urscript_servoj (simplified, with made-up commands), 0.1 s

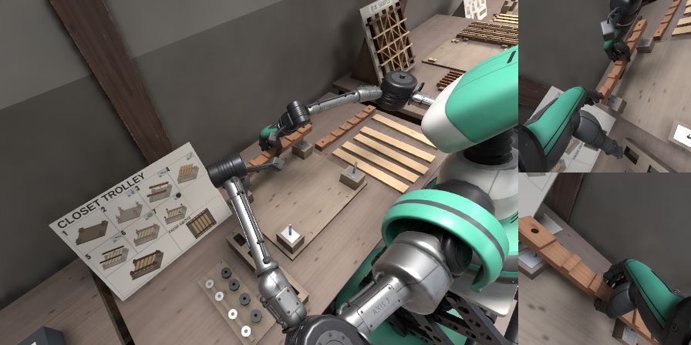R joints 113 0 -90 69 64 -77 68, 618 133 142, -1 0 -100, 100 10 -1, 31, tips 16 23 124, 20 70 125, 4 68 125, -13 66 122, -28 66 109. L joints -24 95 60 106 107 -71 -13, 509 352 219, 0 1 -100, -82 57 0, 96, tips 15 12 123, 21 -106 124, 4 -106 125, -13 -107 122, -28 -104 102. Torso joints 138. Base. Camera 127 580 758, 54 -41 -73, -69 -72 -10
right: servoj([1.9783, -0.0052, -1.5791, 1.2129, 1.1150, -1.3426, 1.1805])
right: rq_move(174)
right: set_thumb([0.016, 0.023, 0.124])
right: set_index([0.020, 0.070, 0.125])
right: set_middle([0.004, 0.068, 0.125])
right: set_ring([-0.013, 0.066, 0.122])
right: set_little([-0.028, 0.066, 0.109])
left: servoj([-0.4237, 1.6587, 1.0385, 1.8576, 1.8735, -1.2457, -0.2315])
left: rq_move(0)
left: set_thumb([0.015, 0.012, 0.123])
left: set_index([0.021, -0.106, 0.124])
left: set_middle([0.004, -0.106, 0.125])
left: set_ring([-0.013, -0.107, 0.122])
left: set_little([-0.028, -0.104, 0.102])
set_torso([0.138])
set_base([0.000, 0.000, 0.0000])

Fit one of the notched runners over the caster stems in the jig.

right: servoj([1.9723, -0.0080, -1.5818, 1.2097, 1.1075, -1.3354, 1.1847])
right: rq_move(213)
right: set_thumb([0.014, 0.046, 0.118])
right: set_index([0.021, 0.057, 0.122])
right: set_middle([0.004, 0.061, 0.123])
right: set_ring([-0.013, 0.063, 0.121])
right: set_little([-0.027, 0.066, 0.109])
left: servoj([-0.4266, 1.6593, 1.0361, 1.8564, 1.8738, -1.2425, -0.2332])
